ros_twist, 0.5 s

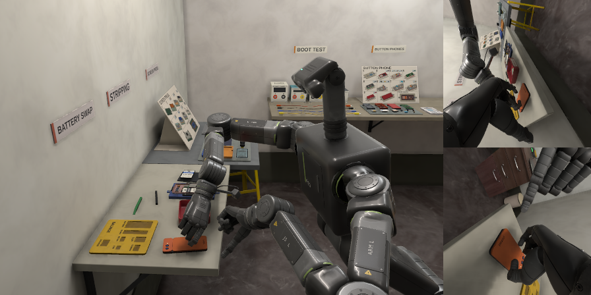R 498 0 22, 50 -4 -87, 7 100 -1, 19, tips 17 23 106, 17 71 108, 6 44 74, -10 40 66, -21 39 59. L 402 93 77, 66 -6 -75, 7 100 -2, 72, tips 15 13 123, 15 -105 124, 6 -44 74, -10 -40 66, -21 -39 59. Base. Camera 513 901 678, -13 -92 -37, -99 14 -1

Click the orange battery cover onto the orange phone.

right_twist: {linear: {x: -0.031, y: -0.066, z: 0.099}, angular: {x: 0.00, y: 0.01, z: 0.02}}
right_gripper: {position: 0.044}
right_thumb: {thumb_x: -0.004, thumb_y: -0.035, thumb_z: 0.028}
right_index: {index_x: -0.003, index_y: 0.032, index_z: 0.026}
right_middle: {middle_x: 0.000, middle_y: 0.000, middle_z: 0.000}
right_ring: {ring_x: 0.000, ring_y: 0.000, ring_z: 0.000}
right_little: {little_x: 0.000, little_y: 0.000, little_z: 0.000}
left_twist: {linear: {x: 0.000, y: 0.000, z: 0.000}, angular: {x: 0.00, y: 0.00, z: 0.00}}
left_gripper: {position: 0.072}
left_thumb: {thumb_x: 0.000, thumb_y: 0.000, thumb_z: 0.000}
left_index: {index_x: 0.000, index_y: 0.000, index_z: 0.000}
left_middle: {middle_x: 0.000, middle_y: 0.000, middle_z: 0.000}
left_ring: {ring_x: 0.000, ring_y: 0.000, ring_z: 0.000}
left_little: {little_x: 0.000, little_y: 0.000, little_z: 0.000}
cmd_vel: {linear: {x: 0.000, y: 0.000}, angular: {z: 0.000}}
